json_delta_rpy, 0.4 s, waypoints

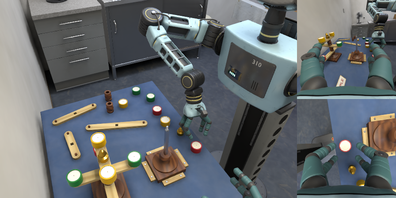R 316 -6 92, 9 36 -93, 97 -24 0, 46, tips 19 -32 131, 19 31 131, -19 31 131, -19 -31 131. L 498 278 259, 16 -99 -7, -98 -15 -13, 112, tips 19 66 131, 19 -66 131, -19 -66 131, -19 66 131. Base. Camera 802 441 808, -39 -65 -65, -85 52 -1

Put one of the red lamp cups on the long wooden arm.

{"right": {"position": {"x": -2.4, "y": 6.1, "z": -29.8}, "rotation": {"roll": 0.4, "pitch": -0.2, "yaw": 3.5}, "grip": 0.44, "thumb": {"thumb_x": 0.0, "thumb_y": -1.4, "thumb_z": 0.1}, "index": {"index_x": 0.0, "index_y": 2.2, "index_z": 0.3}, "middle": {"middle_x": 0.0, "middle_y": 2.2, "middle_z": 0.3}, "ring": {"ring_x": 0.0, "ring_y": -2.2, "ring_z": 0.3}}, "left": {"position": {"x": -0.1, "y": -0.1, "z": 0.0}, "rotation": {"roll": 0.0, "pitch": -0.1, "yaw": 0.0}}, "base": {"forward": 0.0, "left": 0.1, "turn_left": 0.0}}
